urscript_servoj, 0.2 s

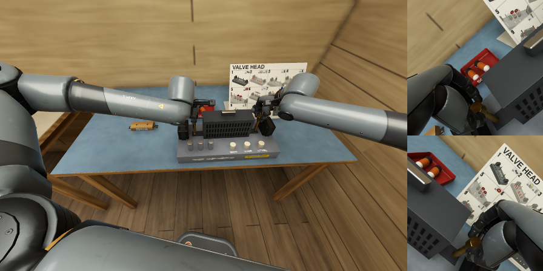R joints 77 71 -80 112 63 -51 51, 631 -147 955, 1 0 -100, 94 33 0, 15, tips 16 32 123, 25 63 124, 6 64 124, -14 43 56. L joints 87 73 -92 128 53 -69 94, 562 140 955, -1 -1 -100, -99 -16 1, 15, tips 17 -30 123, 25 -62 125, 6 -61 125, -14 -42 56. Torso joints 605. Camera 127 15 1357, 65 12 -75, 19 -98 0
servoj([1.3448, 1.2384, -1.3969, 1.9603, 1.1021, -0.8865, 0.8859]) # right
rq_move(214) # right
set_thumb([0.016, 0.032, 0.123]) # right
set_index([0.025, 0.063, 0.124]) # right
set_middle([0.006, 0.064, 0.124]) # right
set_ring([-0.014, 0.043, 0.056]) # right
servoj([1.5223, 1.2778, -1.6079, 2.2372, 0.9208, -1.2068, 1.6448]) # left
rq_move(214) # left
set_thumb([0.017, -0.030, 0.123]) # left
set_index([0.025, -0.062, 0.125]) # left
set_middle([0.006, -0.061, 0.125]) # left
set_ring([-0.014, -0.042, 0.056]) # left
set_torso([0.605])

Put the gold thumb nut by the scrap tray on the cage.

servoj([1.3359, 1.2323, -1.4006, 1.9548, 1.0913, -0.8798, 0.8893]) # right
rq_move(252) # right
set_thumb([0.017, 0.041, 0.121]) # right
set_index([0.025, 0.058, 0.123]) # right
set_middle([0.006, 0.060, 0.123]) # right
set_ring([-0.013, 0.043, 0.056]) # right
servoj([1.5117, 1.2718, -1.6129, 2.2322, 0.9062, -1.2015, 1.6506]) # left
rq_move(253) # left
set_thumb([0.018, -0.039, 0.121]) # left
set_index([0.025, -0.057, 0.124]) # left
set_middle([0.006, -0.057, 0.124]) # left
set_ring([-0.013, -0.042, 0.056]) # left
